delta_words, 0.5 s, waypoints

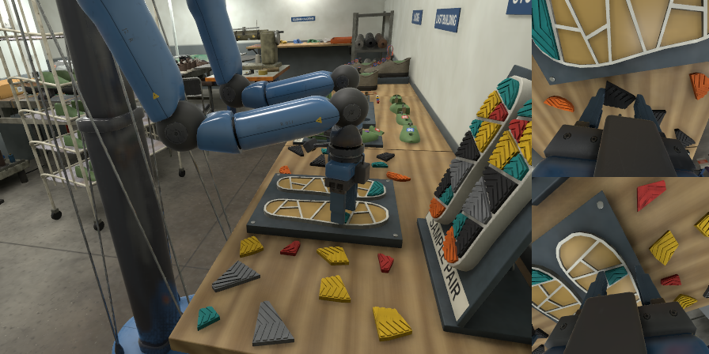R 147 385 656, 0 100 0, -55 0 -84, 52. L 199 379 936, 0 100 0, -83 0 56, 54. Base. Camera 432, -2 41 91, 100 5 0

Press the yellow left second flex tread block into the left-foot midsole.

R right 14 up 5 near 151 cw 35 open 11 L left 99 up 4 near 134 ccw 21 close 9 B500500500
